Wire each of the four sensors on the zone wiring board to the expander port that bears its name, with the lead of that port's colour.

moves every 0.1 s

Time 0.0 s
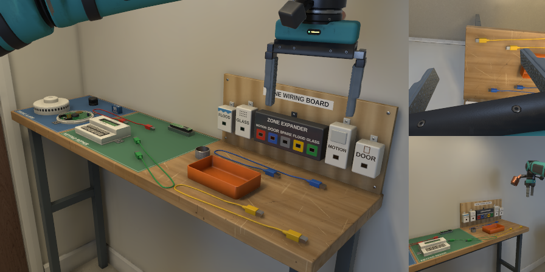C521 R539543396500600500410500544110

R498499499500500500494
R499501502501502499500
R501504507502505498485
R504510516505510497500
R508517525508516495482
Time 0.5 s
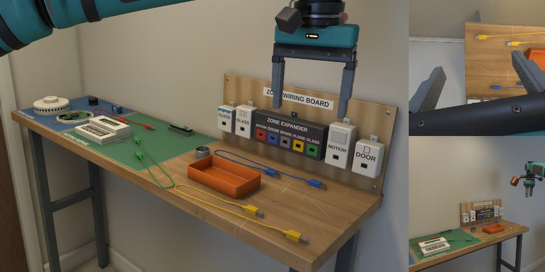C521 R540545398502600503413500549079

R511524534510522493500
R514528541512526491482
R515531545513529491500
R516533547515530490483
R517534547515531490500
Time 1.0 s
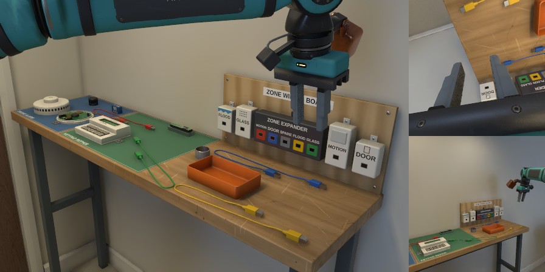C521 R546557414516598515435499576036

R517533547515531489500
R517533547513531488500
R516533548511531486500
R516534549509531485500
R515535549507532484497
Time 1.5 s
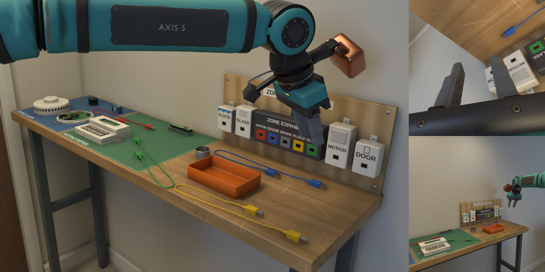C521 R554570432539591518471494595034

R515535549506532484500
R515535549506531484500
R514535550505531483500
R513535549505531483500
R508536548504529483500
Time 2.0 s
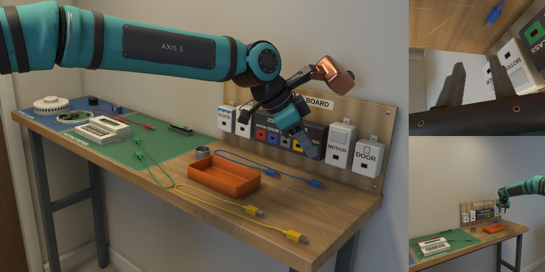C521 R560585450561579501511490599033

R504538546503527483500
R499535540501523485500
R497528532500518487500
R496518521500512491500
hold
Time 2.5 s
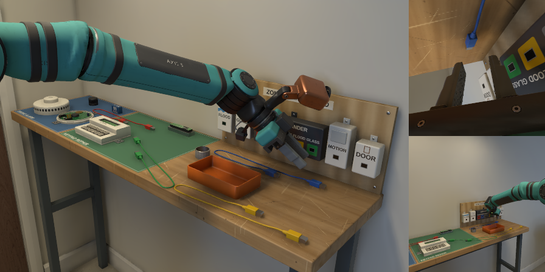C521 R560597464572568485534485593033

hold
hold
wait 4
R498498499
R498497499
hold
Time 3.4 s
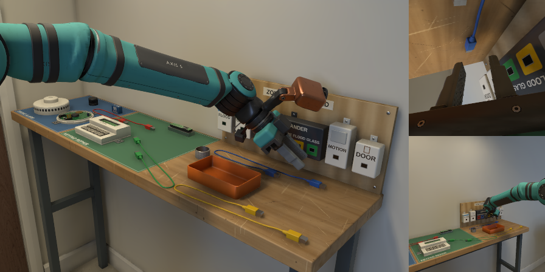C521 R560597464572567484535484592033

hold
hold
R499499499
R504503497499500499500
R509509494499500497500
R517517490498500496500
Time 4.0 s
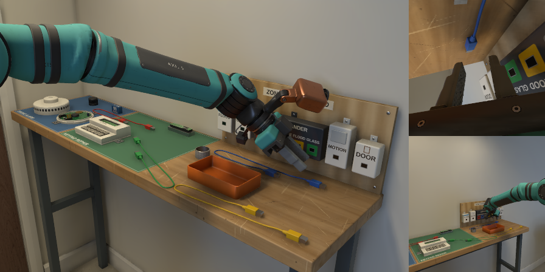C521 R561599463573566483535484592033

R522524488498500495500
R520525490498500496500
R515523494499500497487
R508515497
R503508499
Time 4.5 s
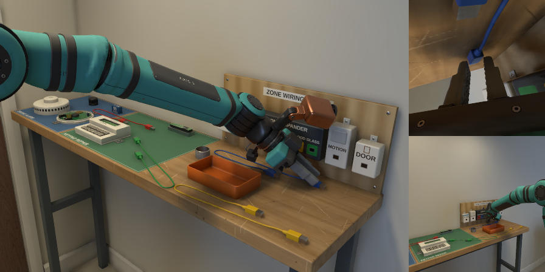C521 R568607461576562482534484593020

R501505499
R500505500500500500480
hold
R501507501
hold
hold
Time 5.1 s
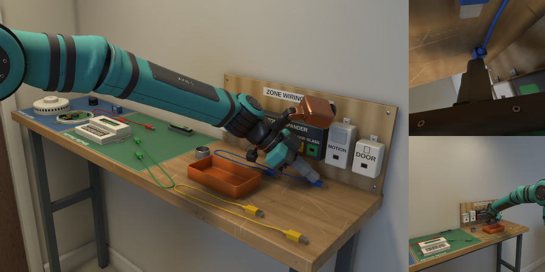C521 R568606460577561482535484592000

hold
R499499500500500500500
hold
hold
hold
R498498499500500500500
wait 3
R499498500
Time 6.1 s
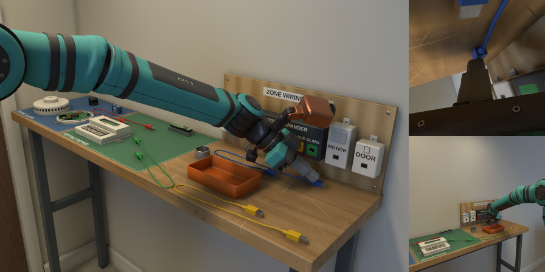C521 R568606460577561482535484592000

R499498500500500500526
hold
hold
hold
R498497500500500501500
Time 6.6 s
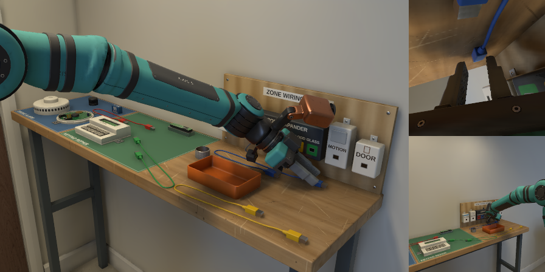C521 R568606460577561482535484593026

R497496501501500502500
R492489504501499503500
R483480507502499505500
R477474508502499506500
R476475508502499506500
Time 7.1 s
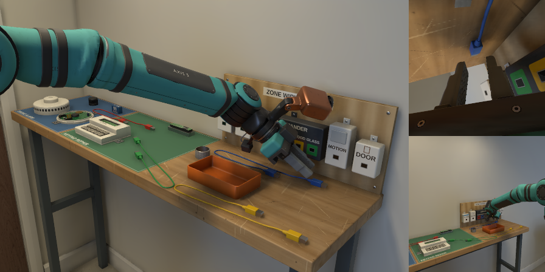C521 R563601462574566483535485593026

R481482506502499505500
R488490504
hold
R497496500
hold
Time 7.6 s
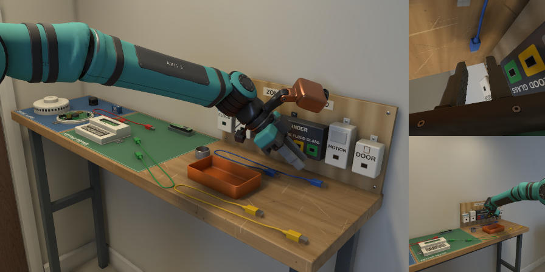C521 R560598464571568485535484593026

hold
hold
R504502498499499498503
R510508496499497495507
R519516494498496492500
R525522493497495491500
